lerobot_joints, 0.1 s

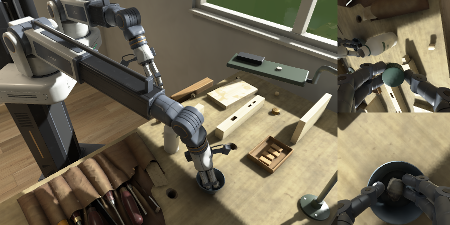R joints 32 85 251 13 -68 53, 702 -525 32, 35 2 -94, 4 -100 -1, 26, tips 0 -22 146, 12 20 146, -12 21 147. L joints -45 98 87 0 -65 -21, 504 -276 194, 39 -38 -84, -30 81 -51, 26, tips 0 23 146, 12 -19 147, -12 -21 147. Torso joints 715. Camera 599 -995 680, -5 77 -64, 100 7 0
{"right_j1.pos": 32.4, "right_j2.pos": 84.6, "right_j3.pos": 251.0, "right_j4.pos": 12.7, "right_j5.pos": -67.9, "right_j6.pos": 52.5, "right_grip.pos": 21, "right_thumb_x.pos": 0.0, "right_thumb_y.pos": -22.4, "right_thumb_z.pos": 145.9, "right_index_x.pos": 11.5, "right_index_y.pos": 20.4, "right_index_z.pos": 146.5, "right_middle_x.pos": -11.5, "right_middle_y.pos": 21.1, "right_middle_z.pos": 146.9, "left_j1.pos": -44.5, "left_j2.pos": 98.5, "left_j3.pos": 87.1, "left_j4.pos": -0.2, "left_j5.pos": -65.4, "left_j6.pos": -21.3, "left_grip.pos": 20, "left_thumb_x.pos": 0.0, "left_thumb_y.pos": 22.8, "left_thumb_z.pos": 146.0, "left_index_x.pos": 11.5, "left_index_y.pos": -19.0, "left_index_z.pos": 146.7, "left_middle_x.pos": -11.5, "left_middle_y.pos": -21.1, "left_middle_z.pos": 147.1, "t1.pos": 715.0}

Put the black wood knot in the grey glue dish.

{"right_j1.pos": 32.4, "right_j2.pos": 85.1, "right_j3.pos": 250.3, "right_j4.pos": 12.7, "right_j5.pos": -68.3, "right_j6.pos": 52.6, "right_grip.pos": 21, "right_thumb_x.pos": 0.0, "right_thumb_y.pos": -22.5, "right_thumb_z.pos": 145.9, "right_index_x.pos": 11.5, "right_index_y.pos": 20.7, "right_index_z.pos": 146.4, "right_middle_x.pos": -11.5, "right_middle_y.pos": 20.7, "right_middle_z.pos": 146.9, "left_j1.pos": -44.5, "left_j2.pos": 98.5, "left_j3.pos": 87.3, "left_j4.pos": -0.1, "left_j5.pos": -65.5, "left_j6.pos": -20.1, "left_grip.pos": 9, "left_thumb_x.pos": 0.0, "left_thumb_y.pos": 16.4, "left_thumb_z.pos": 144.4, "left_index_x.pos": 11.5, "left_index_y.pos": -14.4, "left_index_z.pos": 145.4, "left_middle_x.pos": -11.5, "left_middle_y.pos": -15.3, "left_middle_z.pos": 145.7, "t1.pos": 715.0}
